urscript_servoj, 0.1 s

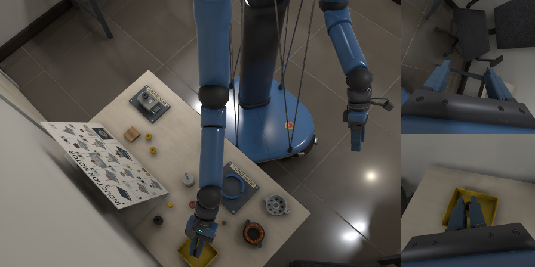R joints 15 23 55 -21 -34 -151, 684 -425 864, 62 -38 -68, -52 -86 0, 13. L joints -4 -23 120 0 -51 -121, 447 190 929, 71 -5 -71, 56 -56 61, 70. Torso joints 771. Base. Camera 799 -317 2146, -38 -1 -92, 18 98 -9
servoj([0.2628, 0.4055, 0.9626, -0.3680, -0.6011, -2.6391]) # right
rq_move(221) # right
servoj([-0.0689, -0.4096, 2.0934, 0.0029, -0.8954, -2.1192]) # left
rq_move(66) # left
set_torso([0.771])
set_base([0.000, 0.000, 0.0000])

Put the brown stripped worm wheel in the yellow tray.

servoj([0.2613, 0.4263, 0.8821, -0.4011, -0.5454, -2.5991]) # right
rq_move(255) # right
set_base([0.000, 0.000, 0.0002])
